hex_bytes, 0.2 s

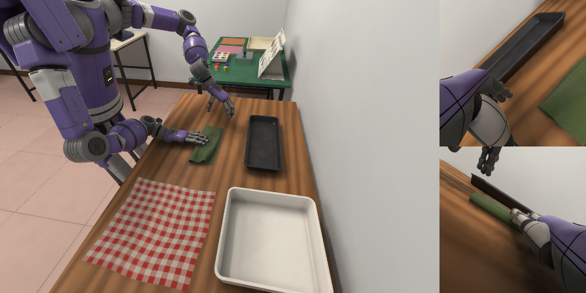R -137 635 720, 46 89 -2, 87 -46 -17, 30, tips 56 104 74, 27 143 96, 4 154 101, -18 147 95. L -4 528 860, 0 100 0, -90 0 43, 96, tips 15 12 123, 21 -104 125, 4 -106 125, -13 -107 122. Base. Camera 1395, 0 66 75, 100 0 0

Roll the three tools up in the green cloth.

7F59818CB800800800B25800800800800800800800800800800800800800800800800800800000800800800800800800800800800800800800800800800
